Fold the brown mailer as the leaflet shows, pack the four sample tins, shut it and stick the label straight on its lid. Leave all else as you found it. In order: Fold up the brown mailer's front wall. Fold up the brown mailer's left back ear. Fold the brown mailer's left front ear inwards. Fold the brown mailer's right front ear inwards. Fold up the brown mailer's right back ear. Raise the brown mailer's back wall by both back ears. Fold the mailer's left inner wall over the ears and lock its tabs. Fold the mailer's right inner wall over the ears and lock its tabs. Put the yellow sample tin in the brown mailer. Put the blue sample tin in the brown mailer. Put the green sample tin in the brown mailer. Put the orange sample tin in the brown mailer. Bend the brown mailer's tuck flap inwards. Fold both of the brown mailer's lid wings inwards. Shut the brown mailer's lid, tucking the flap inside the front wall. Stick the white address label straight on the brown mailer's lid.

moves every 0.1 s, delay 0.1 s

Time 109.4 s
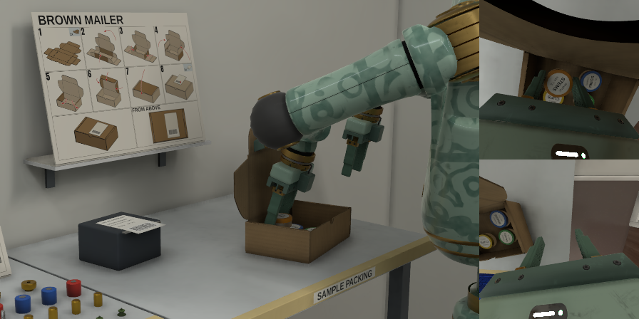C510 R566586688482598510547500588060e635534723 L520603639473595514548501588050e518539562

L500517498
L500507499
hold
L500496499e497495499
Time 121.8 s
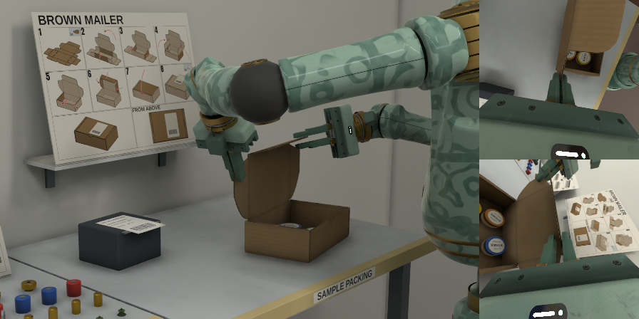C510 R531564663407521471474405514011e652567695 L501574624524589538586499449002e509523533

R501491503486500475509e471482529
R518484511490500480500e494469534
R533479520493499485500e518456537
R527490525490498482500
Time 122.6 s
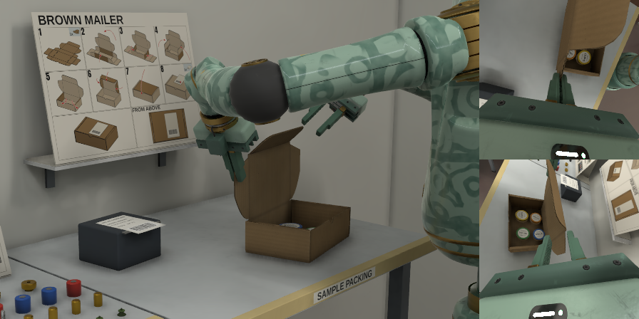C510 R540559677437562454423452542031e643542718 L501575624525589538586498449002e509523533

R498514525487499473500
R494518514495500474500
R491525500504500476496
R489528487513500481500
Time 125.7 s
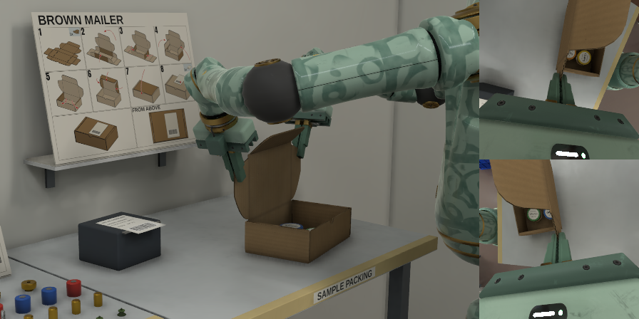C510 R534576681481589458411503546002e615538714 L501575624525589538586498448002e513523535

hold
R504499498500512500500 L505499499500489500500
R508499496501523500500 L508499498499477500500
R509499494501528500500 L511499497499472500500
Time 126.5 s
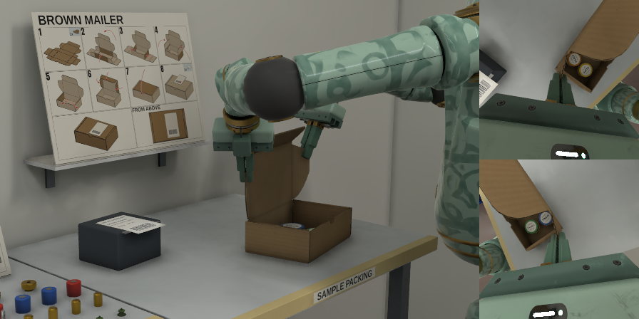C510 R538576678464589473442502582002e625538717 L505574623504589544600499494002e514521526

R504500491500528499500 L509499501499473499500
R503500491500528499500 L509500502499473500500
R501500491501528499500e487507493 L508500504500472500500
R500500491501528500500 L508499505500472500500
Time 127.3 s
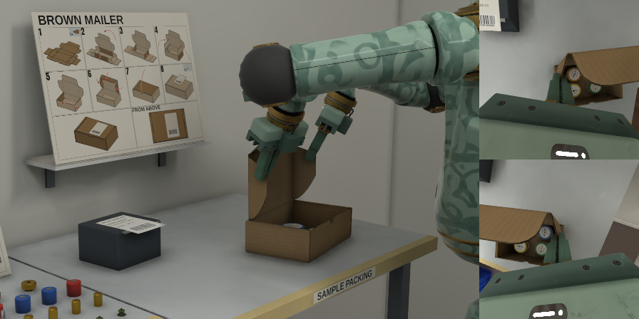C510 R539575671458590510523500597002e616541712 L512574625470590532572500569002e512517537

R498501492501526501500 L506500506500475501500
R504504492504516508500 L509503501504484507500
R510508492508505515500 L512506495509494514500
R514510491510501518500 L515509492511500518500
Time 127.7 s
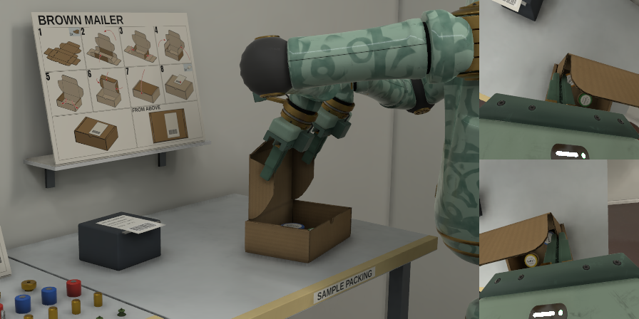C510 R539576668459587527555500583002e607542707 L515575627456588521544500590002e513515549

R514511492511501518500 L515510492510500518500
R513513493511500517500 L513511493510500518500
R513514494511500518500 L512512493511500518500
R513515494511500518500e513514495 L512513493511500519500e515547495
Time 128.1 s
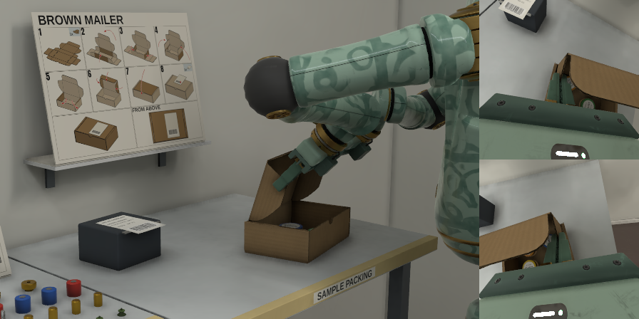C510 R544580664438568539556503583002e614551705 L520579624435568533544498590002e514524549

R511516494511500518500e509512494 L511513494511500519500e521555489
R509517495511500518500e507512492 L510515494511500519500e524552487
R509516495511500516500e506513490 L509514494510500518500e524542488
R506511497507500510500 L506509496506500511500e515525493
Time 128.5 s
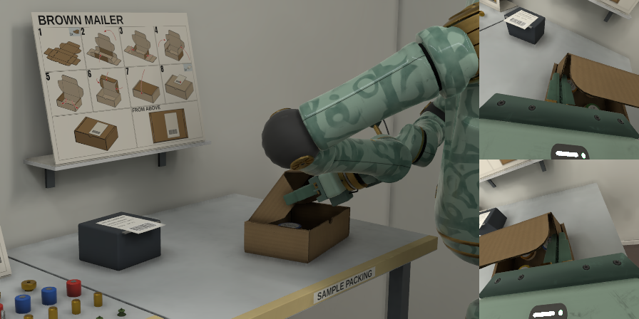C510 R549586662423541548555505584002e619557702 L525585621420542542545496589002e522545546

Le506509497
hold
L500500500501500500500
hold
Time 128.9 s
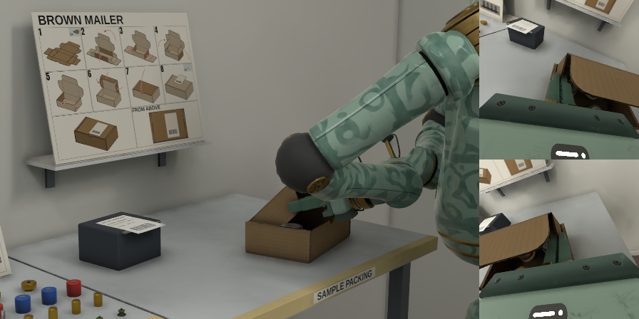C510 R550588661419531550554506584002e620559701 L526588620416532544545495589002e526551544

hold
R501501502500500499510 L500499500
R501501503500500499518
R501500503
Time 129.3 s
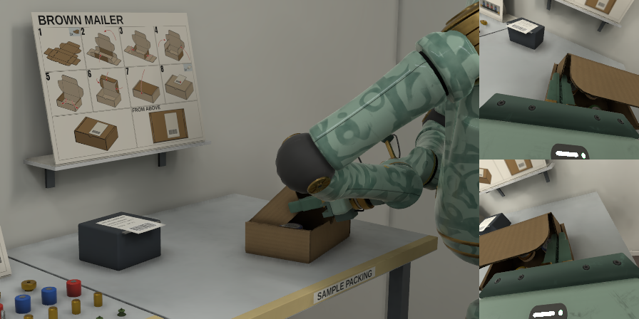C510 R550589661419531550554505584012e620559701 L526588620416531544545495589002e526551544

R503498501500498500500
R511495495501487500500
R519493491501475500504
R522493498500470500500
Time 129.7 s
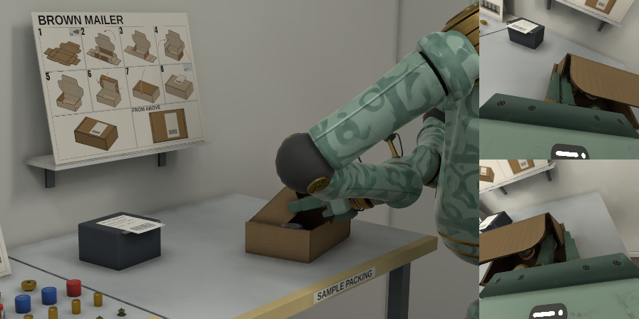C510 R552588661415531543547505588020e621555704 L526588620416532544545495589002e526551544

R521495508500469499507e530438542
R519497521501469497500
R517499530503470494506
R508500529507478485500e547443515
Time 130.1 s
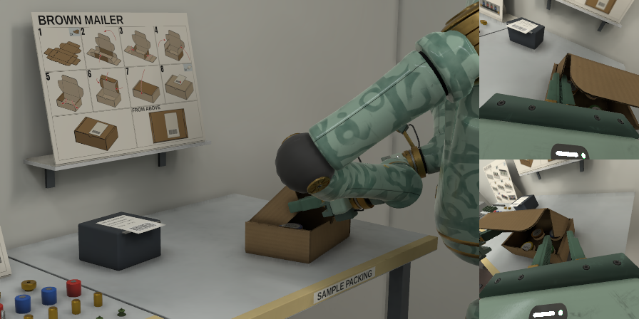C510 R561586664405532503505504600031e632530721 L526588620416532544545495589002e526551544

R498499522511486477506e529460506
R492496514512490474500
R491495512513492475505
R491495513514493475500e467460501
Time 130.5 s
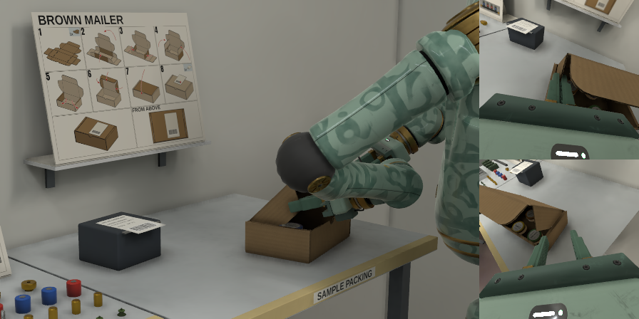C510 R562585674420558487480494598043e644511725 L526587620416531544545495589002e526551544

R491495515514494474506e462461497
R492495515515494473500e455458491 Le500500501
R493494516515493472506e448455484
R492493515515492472500e449458480
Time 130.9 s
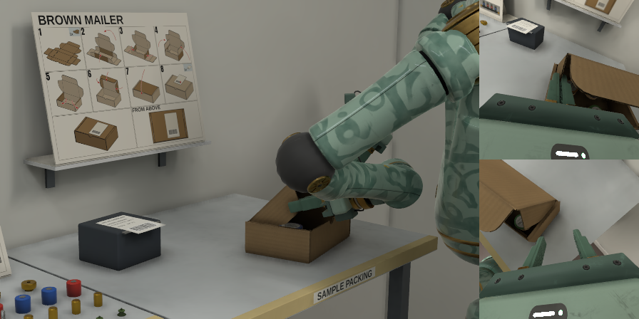C510 R558583680447585495466485593054e629494724 L526588620416531544545495589002e526551544

R492490511514491472504e451470477
R494487497507487474500e462488482
R496485478498482476504e473504490
R497484466491479478500e478516495
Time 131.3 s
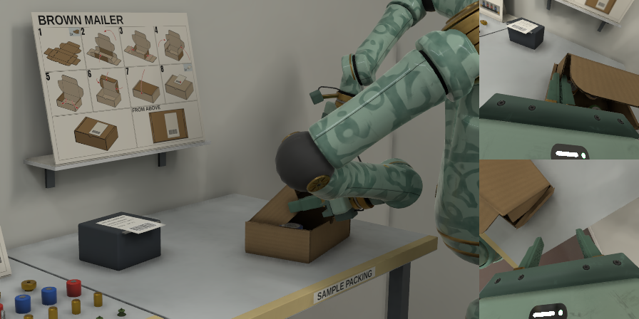C510 R555579683483598505447487584064e611482716 L526588620416532544545495589002e526551544

R498483462488478480504e474516491
R498482460487478480500
R498482459486479480500
R493487457489483484500
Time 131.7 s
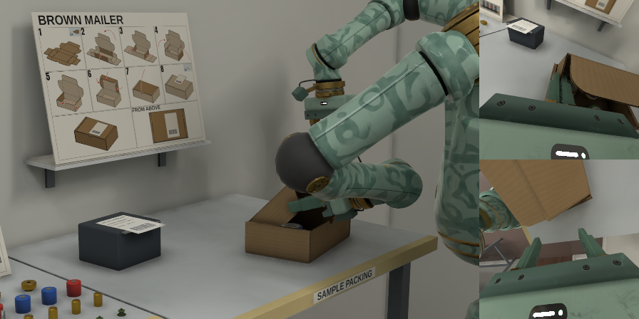C510 R553572668514598489424518562072e599487712 L526588620416532544545495589002e526551544

R485496456493490491500
R479504454497496496500
R476509455
R480516465500500500500e473512470
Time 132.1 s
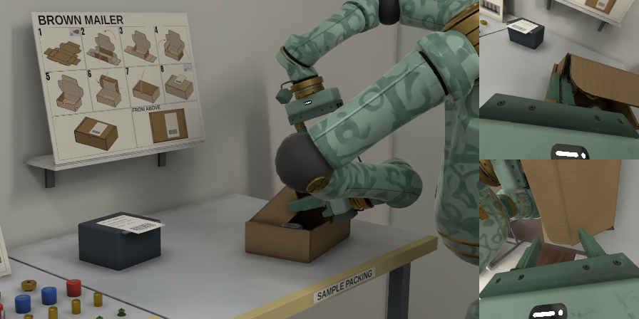C510 R548569649533593482419537545072e583490699 L526588620416532544545495589002e526551544

R489526480e484515482
R496524493
R499512499
R501505501
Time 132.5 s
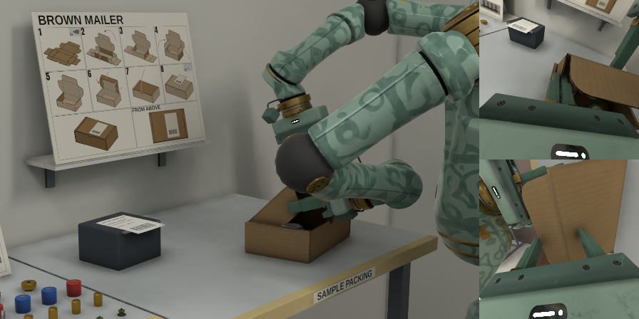C510 R542577639533593482419538545072e575496690 L526588620416532544545495589002e526551544

hold
L500498501500500501510
L500498500500500501508
L500500498500500500508e501501495
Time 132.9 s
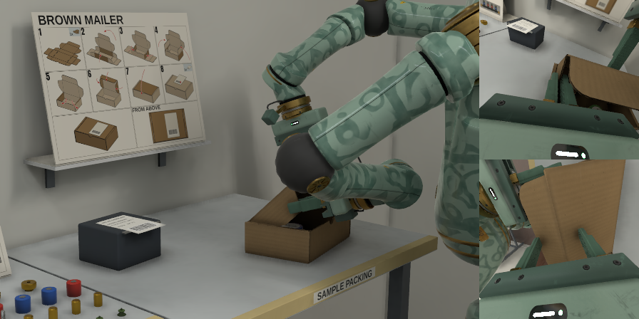C510 R542578639532593482419537545072e575496690 L526588620416531544545495589012e526551544

L499500497e502503493
L499500497500501500507e502503492
L505498494500509500500e495495484
L515494490500521500500e486480472
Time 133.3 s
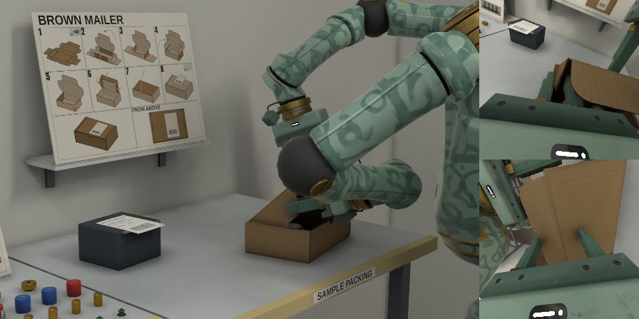C510 R542578639532593482419537545072e575496690 L526588619416531544545495589022e527552541

L516492484500529500500e480465459
L510493480501532500506e480454450
L498497476501531498500e486446442
L485499473500530496500e494440439
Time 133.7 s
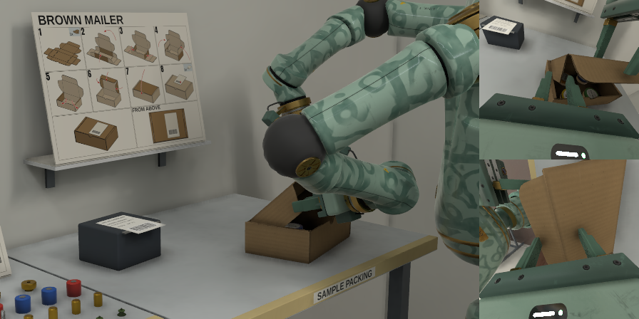C510 R542578639532593482419537545072e575496690 L531585614438531572574495567028e520539525

L479503478498524489496e502448447
L479509491494515479500e506467466
L479510504492507472493e503481484
L480509509492504469500e499488498
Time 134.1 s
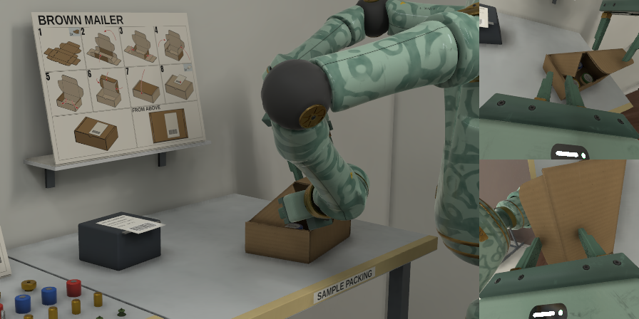C510 R542578639533593482419537545072e575496690 L524587606470540587590482539024e520520505

L482508511492503469495e494488509
L483507511492503469500
L483506511492503469496
L483506511491503469500
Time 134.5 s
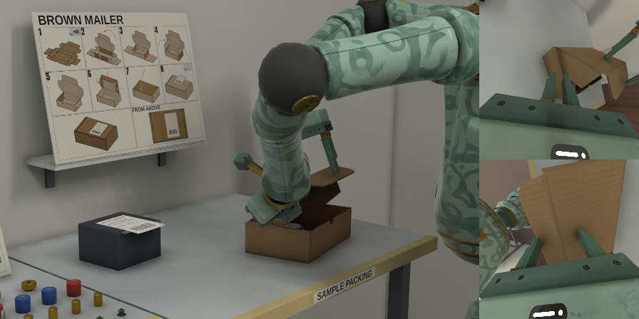C510 R542578639533593482419537545072e575496690 L516591610497557582576448539013e518515507

L484506511491503469500
L484505511491503470500
L482507515492503473491
L479510523494502478500
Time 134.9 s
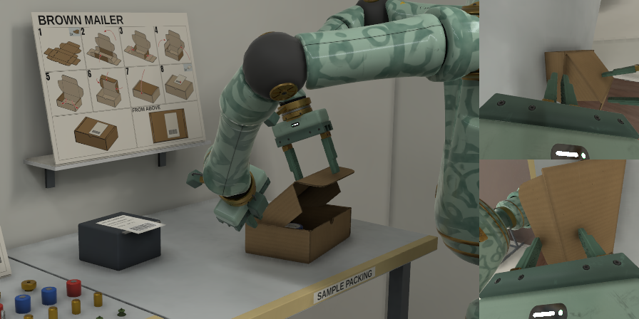C510 R542579639533593482419537545072e575496690 L508593615528561574548425544009e513513522

L480512533496501485500
L485513541498500493500
L497514544
L514512545
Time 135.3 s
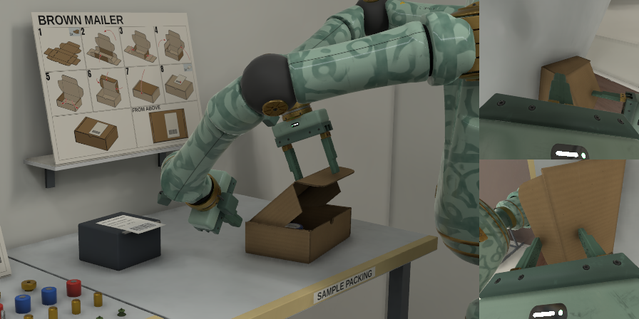C510 R542579639533593482419537545072e575496690 L500598628544557569531418548000e514523546

L524510538
L527511526
L520509514
L510505505
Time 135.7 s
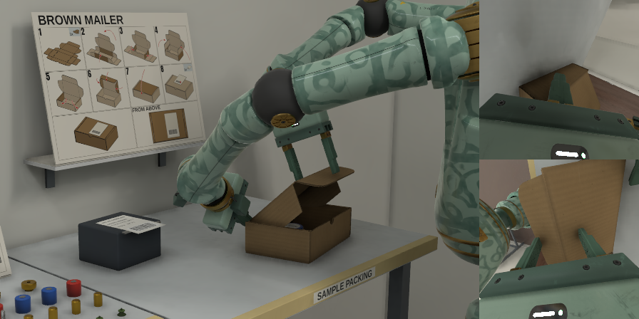C510 R542579639532593482419537545072e575496690 L508603644544557569531418548000e518528558

hold
hold
hold
R500503499504500506497 L502499499
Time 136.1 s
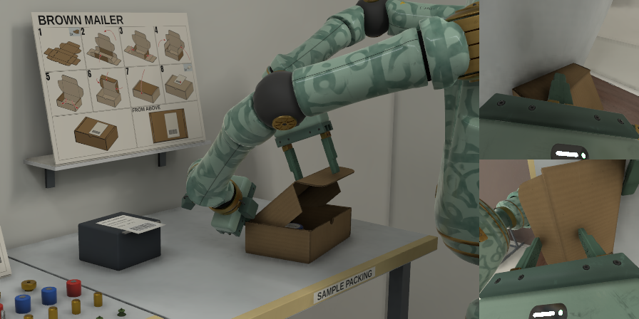C510 R542579639533593482419537545072e575496690 L510604645544557569531418549000e518529559

R500506498507500513492 L504499498
R500506498509500516500 L505499497
R500506499509500516495 L505499497
R499507500509500516500
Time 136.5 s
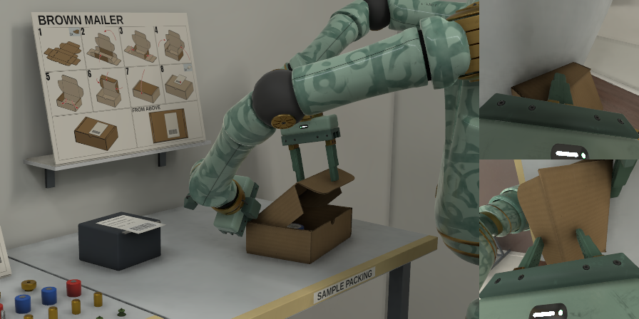C510 R542581639515599492414517548060e576492691 L512604644543558569531418549000e517528557

R498507501509500516494 L502500499
R498507501509500515500
R497507502509500515491
R495507503509500516500
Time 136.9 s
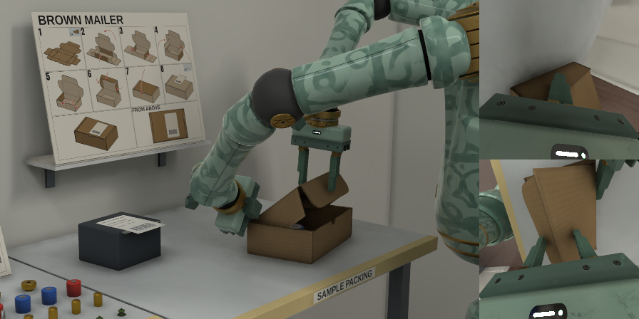C510 R541584639492600505413491549047e575487688 L512604644543558569531418549000e517528557

R494506504509499516490e492498488
R493507505510500516489e493503488
R493507505509500515496e492512490
R494504503506500510500e495511496
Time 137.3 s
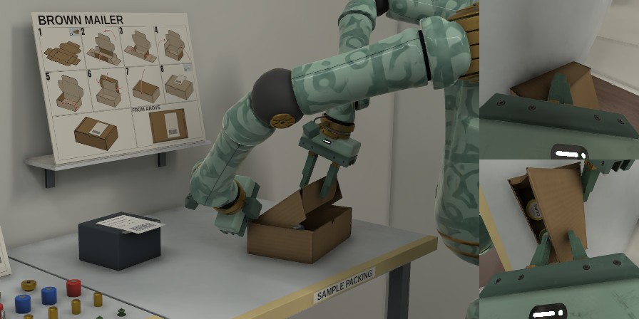C510 R539586640470594517418465545034e573485683 L512604644543558569531418549000e517528557

R497503502502500504503e498506499
R499505501501500502500
R501509499501500502508
R503513499e497515500
